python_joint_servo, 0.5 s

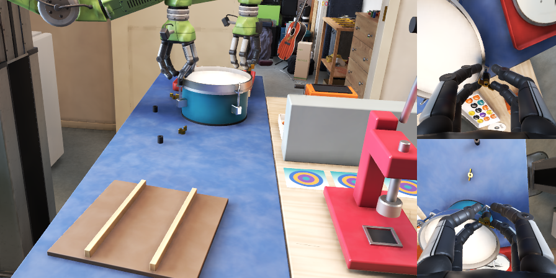R joints -15 -25 77 58 124 142 -25, 454 -96 147, 0 0 -100, -96 27 0, 15, tips 18 -16 147, 18 15 146, -18 16 147, -18 -16 147. L joints -12 38 20 45 133 129 24, 642 77 145, 0 0 -100, 53 85 0, 15, tips 18 16 146, 18 -16 147, -18 -16 146, -18 16 146. Torso joints 827. Base. Camera 625 -1258 459, -6 92 -40, 100 8 4
right.servo_j([-0.269, -0.435, 1.352, 1.010, 2.173, 2.480, -0.431])
right.gripper.move(0.015)
right.move_thumb(0.018, -0.016, 0.147)
right.move_index(0.018, 0.015, 0.146)
right.move_middle(-0.018, 0.016, 0.147)
right.move_ring(-0.018, -0.016, 0.147)
left.servo_j([-0.213, 0.666, 0.356, 0.779, 2.329, 2.255, 0.416])
left.gripper.move(0.015)
left.move_thumb(0.018, 0.016, 0.146)
left.move_index(0.018, -0.016, 0.147)
left.move_middle(-0.018, -0.016, 0.146)
left.move_ring(-0.018, 0.016, 0.146)
torso.move(0.827)
base.move(0.000, 0.000, 0.000)

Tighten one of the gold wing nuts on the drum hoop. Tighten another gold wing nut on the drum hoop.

right.servo_j([-0.283, -0.418, 1.285, 1.088, 2.115, 2.554, -0.080])
right.move_thumb(0.018, -0.015, 0.146)
right.move_index(0.018, 0.016, 0.146)
right.move_middle(-0.018, 0.014, 0.147)
right.move_ring(-0.018, -0.013, 0.146)
left.servo_j([-0.202, 0.676, 0.382, 0.719, 2.353, 2.219, 0.029])
left.gripper.move(0.016)
left.move_index(0.018, -0.016, 0.146)
left.move_middle(-0.018, -0.015, 0.146)
left.move_ring(-0.018, 0.014, 0.146)
